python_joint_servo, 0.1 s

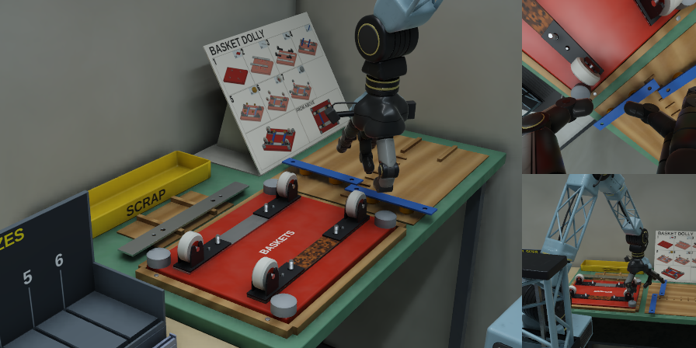R joints 23 27 4 118 -6 33 25, 604 -206 90, 4 -5 -100, 77 -63 6, 45, tips 0 -35 158, 30 122 159, 0 33 160, -30 125 157. Torso joints 468. Base. Camera -116 961 695, 60 -69 -40, -76 -65 1
arm.servo_j([0.404, 0.466, 0.067, 2.053, -0.109, 0.571, 0.433])
arm.gripper.move(0.045)
arm.move_thumb(0.000, -0.035, 0.158)
arm.move_index(0.030, 0.122, 0.159)
arm.move_middle(0.000, 0.033, 0.160)
arm.move_ring(-0.030, 0.125, 0.157)
torso.move(0.468)
base.move(0.000, 0.000, 0.000)

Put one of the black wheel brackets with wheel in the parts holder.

arm.servo_j([0.486, 0.457, 0.230, 2.087, -0.188, 0.566, 0.111])
arm.move_index(0.030, 0.125, 0.156)
arm.move_ring(-0.030, 0.124, 0.157)
